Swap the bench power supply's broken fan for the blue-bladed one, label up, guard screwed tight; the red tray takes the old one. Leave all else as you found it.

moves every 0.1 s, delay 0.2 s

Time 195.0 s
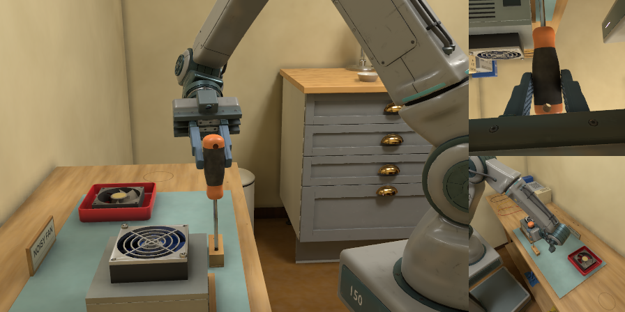C518 R494559415517550415598500519032e531474414

R501487491506500501500
R501495483514500501500
R500502479522500502500
R496508482528500502500
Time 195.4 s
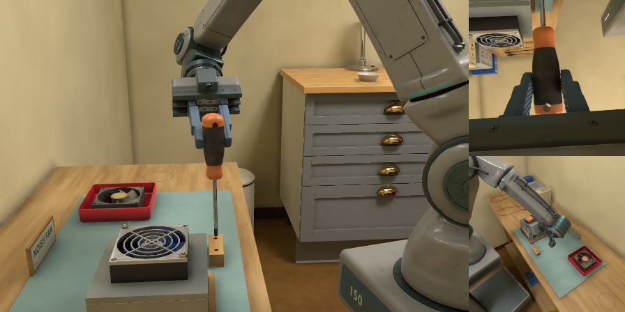C518 R494551414516553417598500519032e536470410

R493515491531500502500
R490522500533500502500
R488528508534500503500
R487532512534500503500
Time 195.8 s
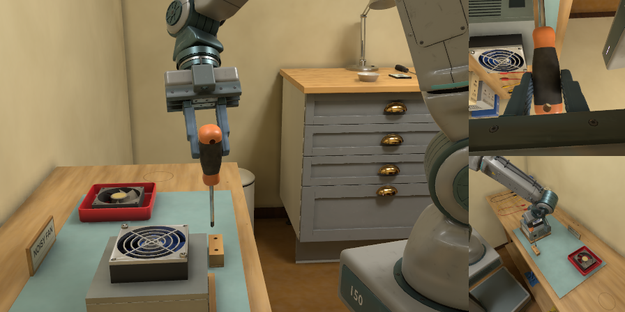C518 R492555406514581444598495518032e548463398

R487536516533500503500
R486540520534500502500
R486544526534500502500
R486546529533500503500
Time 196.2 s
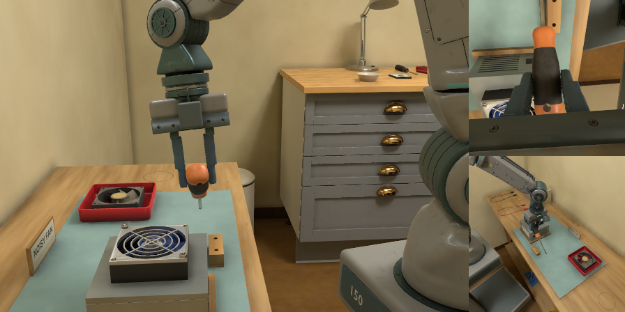C518 R487566410511598484599492515032e550461391

R489544527527499502500e455521472
R492541521519499502500
R496533513511500501500
R500524507
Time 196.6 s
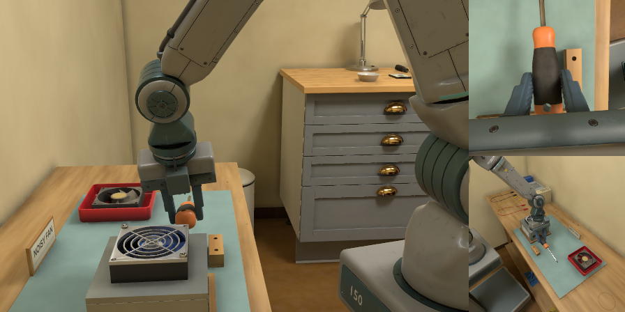C518 R481585421506595532599490510032e534468382

R502513503
hold
hold
R501500500501500500500
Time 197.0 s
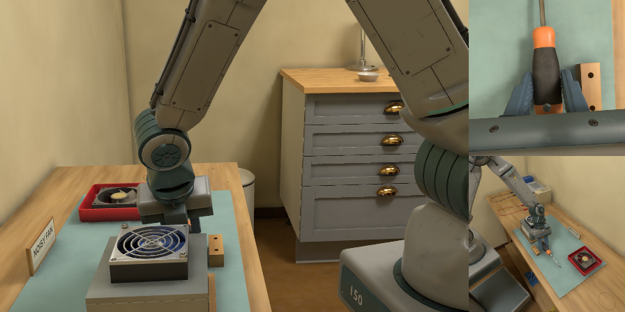C518 R479598425505590544599490510032e524474377

hold
R500500500
hold
R500502501
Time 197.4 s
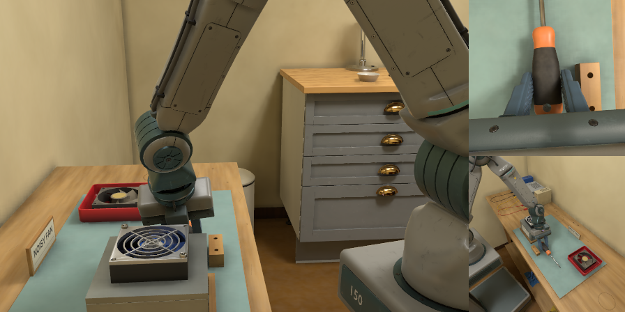C518 R480599425505589544599490510032e524475376

R500504500
R500505500
R500505500
R500506500
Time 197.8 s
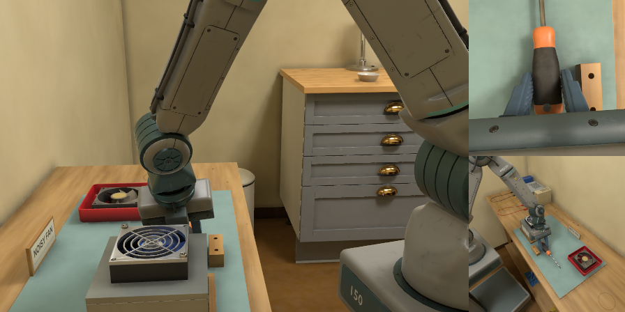C518 R480599425505589544599490509032e523475376

R500506500
R500500500
hold
hold
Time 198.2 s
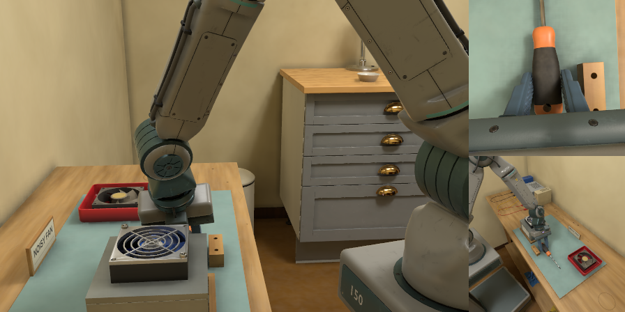C518 R480601425505589545599490509032e521476375

hold
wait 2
R500500500500500500511
hold
hold
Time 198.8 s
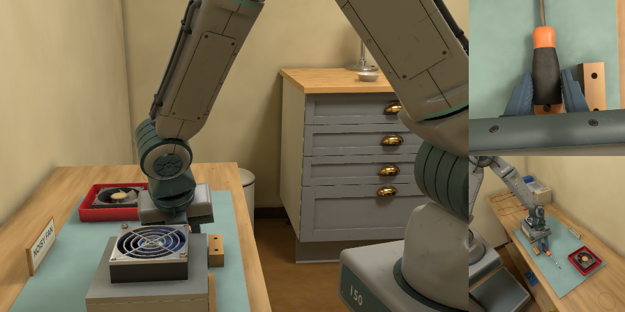C518 R479601425505589544599490510032e522476376

hold
R500499500
R500495498
R500490495
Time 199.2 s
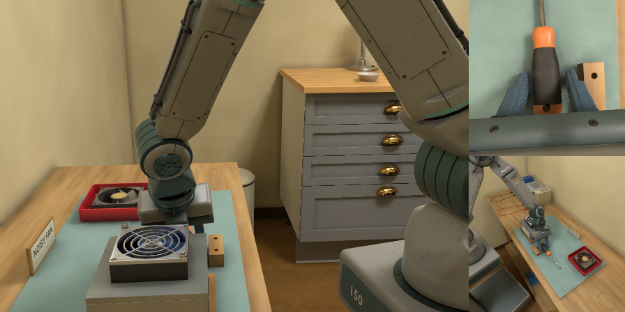C518 R479601425505589544599490509043e522476376

R499483491
R499476489
R498465487497500500500
R498455487494500500500
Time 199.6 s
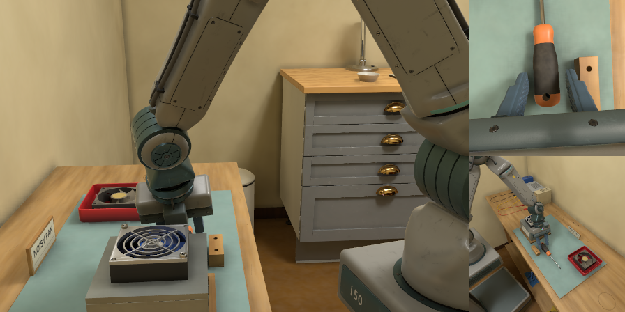C518 R479596422505589544599490510043e525474376

R499446490491500501500
R499442492488501501540
R499445493487501501540
R499452495488500501540
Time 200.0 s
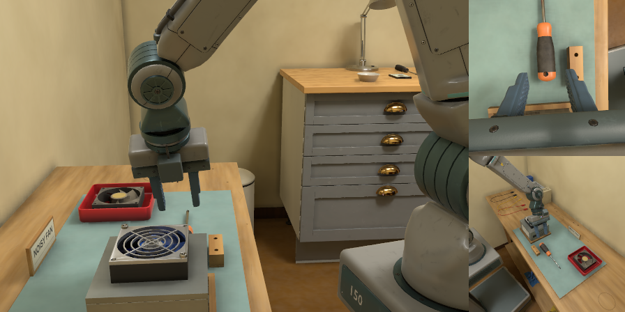C518 R479575417504594535599492511045e541465381

R499464497491500501527
R499475498494500501500
R499487499497500500500
R500495500
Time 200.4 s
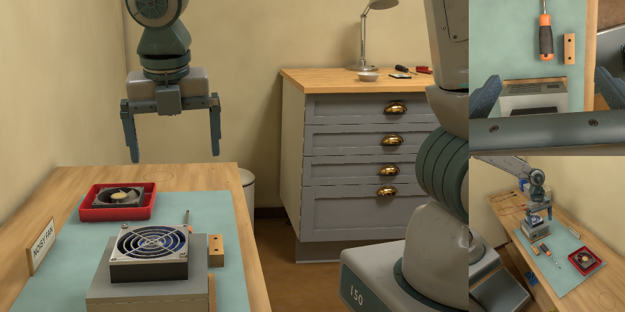C518 R479557415502598521599495511110e555460386

R500500500
hold
hold
hold
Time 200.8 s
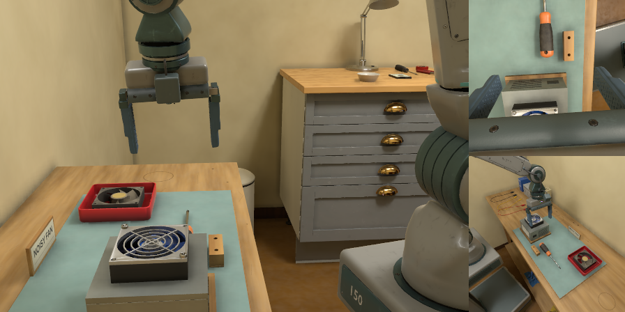C518 R478553415502598519599495511110e556460387

hold
hold
hold
hold
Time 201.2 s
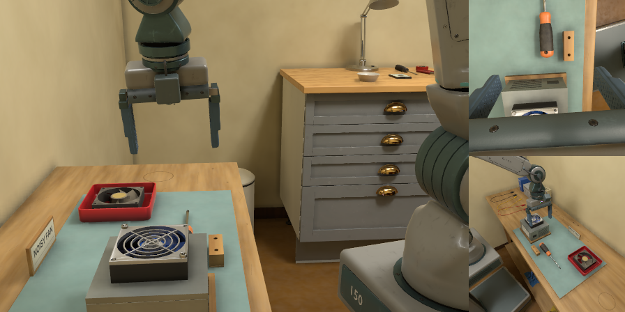C518 R478553415502598519599495511110e556460387

hold
hold
hold
hold
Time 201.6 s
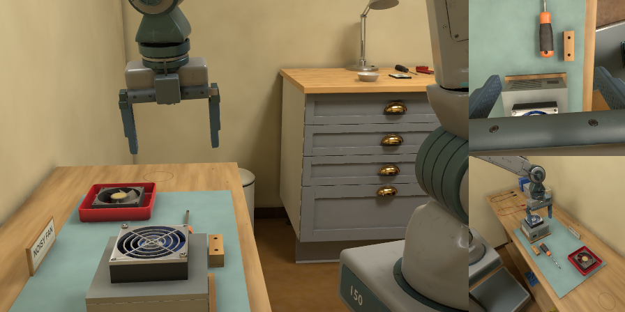C518 R478553415502598519599495511110e556460387

done
